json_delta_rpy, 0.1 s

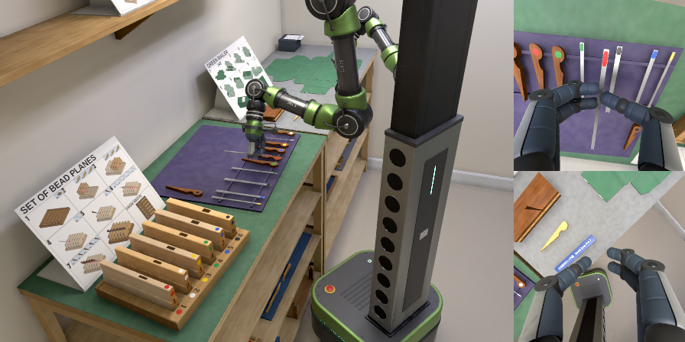R 503 -270 219, 34 -6 -94, -18 -98 0, 22, tips 0 -20 146, 12 19 147, -12 19 147. L 295 371 113, 2 -3 -100, -55 83 -4, 0, tips 0 9 127, 12 -8 130, -12 -8 130. Base. Camera -841 1158 972, 69 -47 -55, -61 -79 -8

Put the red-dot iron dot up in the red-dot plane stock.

{"right": {"position": {"x": 0.3, "y": -0.8, "z": -0.4}, "rotation": {"roll": 0.1, "pitch": 0.1, "yaw": 0.0}}, "left": {"position": {"x": 0.3, "y": -0.7, "z": 0.0}}, "base": {"forward": -1.4, "left": 2.6, "turn_left": 0.0}}
